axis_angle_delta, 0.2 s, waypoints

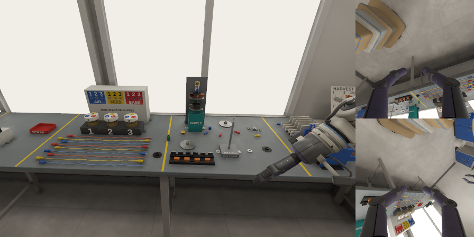R 324 -322 275, 23 64 -74, -33 76 56, 34, tips 0 -26 146, 0 25 147. L 337 308 270, 18 -18 -97, 71 70 0, 33, tips 0 25 146, 0 -25 147. Base. Head -19 28. Camera 105 -30 602, 84 -28 -47, -32 -95 0

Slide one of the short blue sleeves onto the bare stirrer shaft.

right position: 0.3 2.9 -0.6; rotation: -0.49 -0.24 0.84 10.2; gripper: 3.4; thumb: 0.0 0.0 0.0; index: 0.0 0.1 -0.1
left position: 0.0 0.0 0.0; rotation: -0.98 0.21 0.01 0.1; gripper: 3.4; thumb: 0.0 0.0 0.0; index: 0.0 0.0 0.0
base: 0.0 0.0 0.0
